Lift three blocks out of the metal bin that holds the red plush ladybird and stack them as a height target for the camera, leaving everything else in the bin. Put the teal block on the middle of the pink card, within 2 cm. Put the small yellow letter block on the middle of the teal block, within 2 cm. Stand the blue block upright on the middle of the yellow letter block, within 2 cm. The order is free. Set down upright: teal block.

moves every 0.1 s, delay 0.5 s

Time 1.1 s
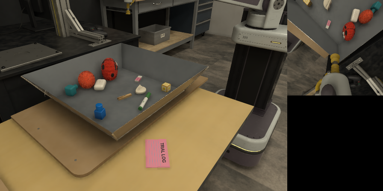C531 R479545525496599491407493464040e505502532

hold
R498502498
R494506495
R486513488500499502500
R478520481500499505500
R472527475499501509500
R467530471498503513500
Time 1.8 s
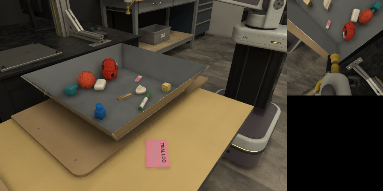C531 R479545525496599491407493464040e505502532

R466531470497505516500
R465530469496506517500
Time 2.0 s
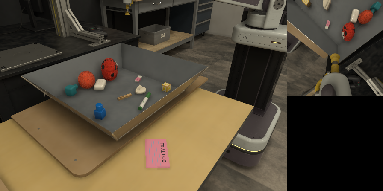C531 R477547524496599490407493464040e504503532

R465530469495506518500
R465528469494506518500
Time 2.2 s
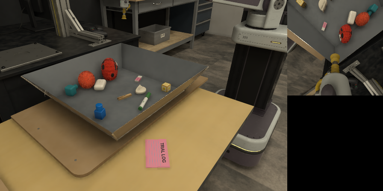C531 R472551519492599490408489463040e501506528

R464527469494507517500
R463526468493507516500
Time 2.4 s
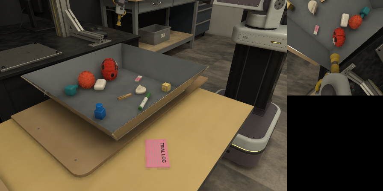C531 R466558513482598489408479466040e499512524

R462524467493506513500
R462522466494505508500
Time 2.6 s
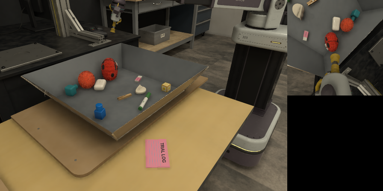C531 R459564506470594487410467471040e498519519

R461518465497505501500
R460515465499505493500
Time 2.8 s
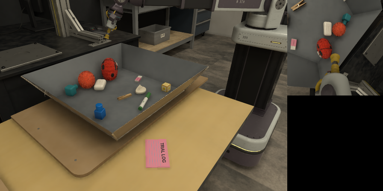C531 R452570500458589484414455476040e497526514

R461513465500504487500
R462513467502503483500
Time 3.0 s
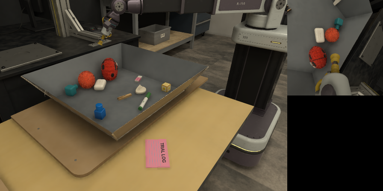C531 R444575493448584482418445483040e494533509

R464518469504502482500
R468524472506501481500
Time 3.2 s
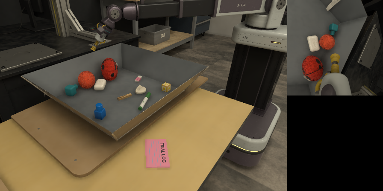C531 R437579485444581481420442488040e490539503

R474530477505500483500
R481533483504499487500
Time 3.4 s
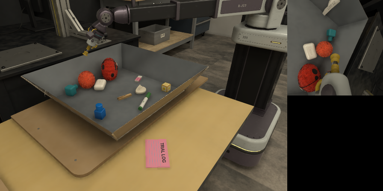C531 R431581480447583482417445490040e480541496

R488529489503499492500
R493521494
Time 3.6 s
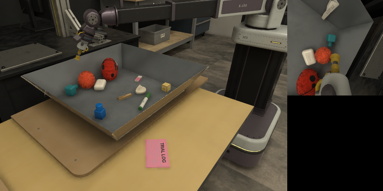C531 R422585471459590485410458492040e468541488

R497512497500500498500
R499506499
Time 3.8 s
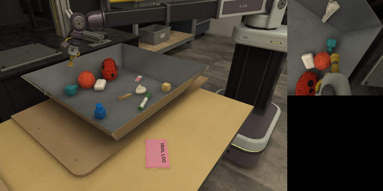C531 R415590465471595490405470490040e456543480

R500502500500500500500
hold
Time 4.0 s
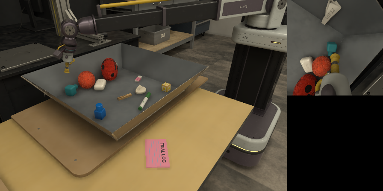C531 R412597462479597492403478489040e447547475

R500500500
hold
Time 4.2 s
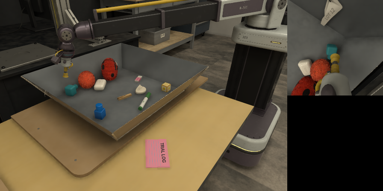C531 R411601461481598493403480489040e444551473

hold
R501502503500500498500
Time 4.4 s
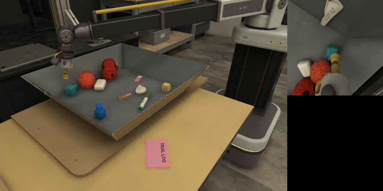C531 R411602461482598493402481489040e443553473

R501506507501500496500
R501514510503501492500
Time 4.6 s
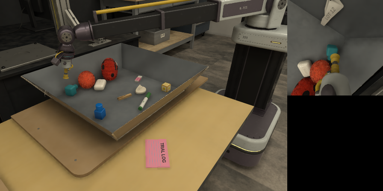C531 R411602461481598493403481489040e443553473

R502519510504501489460
R501521507504501489500
R501520504503500491500
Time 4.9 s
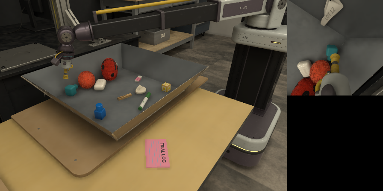C531 R411602461481598493403481489040e443553473

R500517501502500494500
R500512500
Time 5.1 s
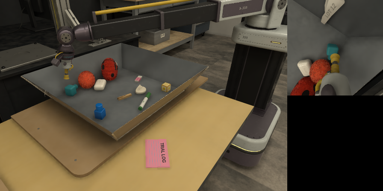C531 R411604463485599494402484488040e442554473

R500508500
R500506500
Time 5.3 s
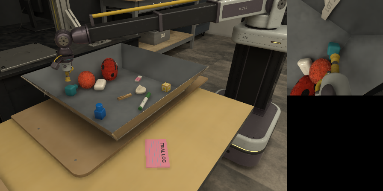C531 R411608465493600497401493489040e439557474

hold
hold
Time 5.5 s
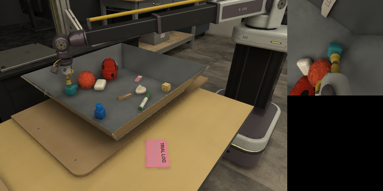C531 R411612465498600500401498489000e436560473

hold
hold
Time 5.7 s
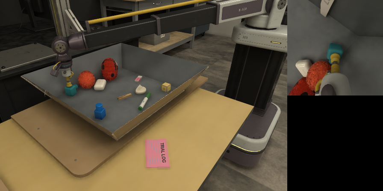C531 R411614465500600500401500489000e435563473

R500494500
R500485500
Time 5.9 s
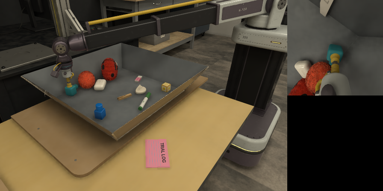C531 R411615465500600500401500489000e435564473

R500469500
R500456500499501501500
R500446500498501505500
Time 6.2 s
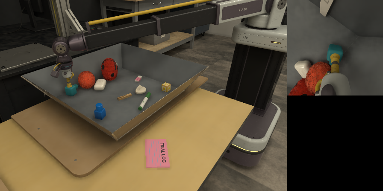C531 R411615465500600500401500489000e435564473

R501443499497502510500
R506443494495503515500
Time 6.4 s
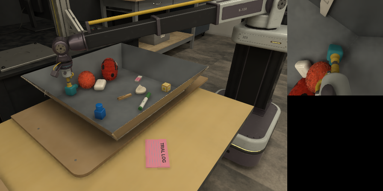C531 R411614465500600500401500489000e435564473

R513448488493504517500
R523459478492504518500
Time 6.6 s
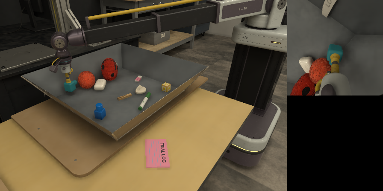C531 R411607465500600500401500489000e435559473

R531470469491505518500
R537485464490505517500
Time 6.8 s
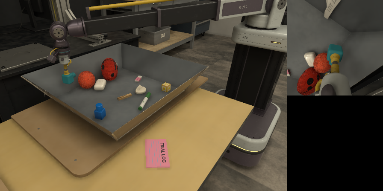C531 R411596465495600498401495490000e436549474

R539493462489505516500
R540499460488505514500
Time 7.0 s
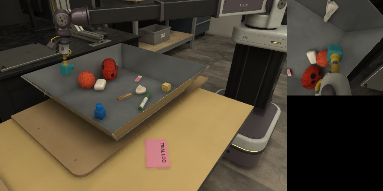C531 R413585464484599494402484493000e442539474

R541500459488505512500
R542500460489504507500
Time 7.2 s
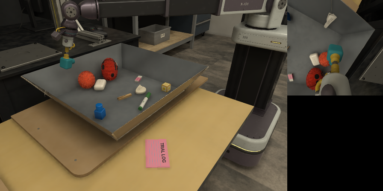C531 R418577459472595489404472497000e452532474

R543500459490504503500
R541500459492504499500
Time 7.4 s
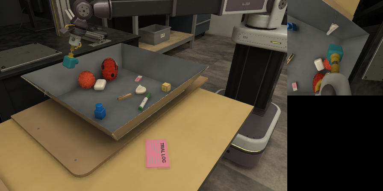C531 R426574452461590483408461503000e465530470

R542501459493504497500
R542500459493503496500
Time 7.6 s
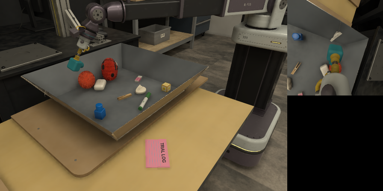C531 R434574444452585477412453510000e477533466

R542500459493503495500
R542500458493503495500
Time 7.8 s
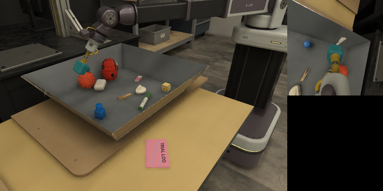C531 R443574436448581472415451517000e488535462

R542500459494504495500
R542500459495504493500
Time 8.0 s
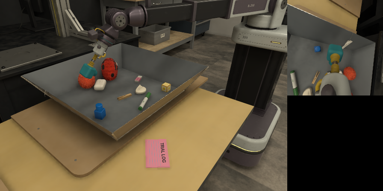C531 R452574428448580469415453522000e497535457

R542499458497503491500
R541500459501503487500
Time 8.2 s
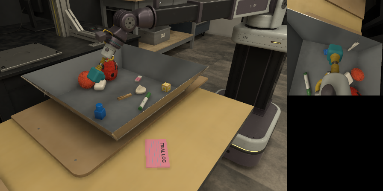C531 R461574420450580467414456526000e505536451

R541500459505503484500
R540502460508503483500
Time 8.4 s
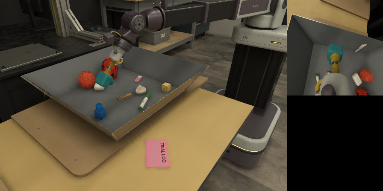C531 R470574411452580464413461530000e512535445

R540506460510503483500
R536519465511502483500
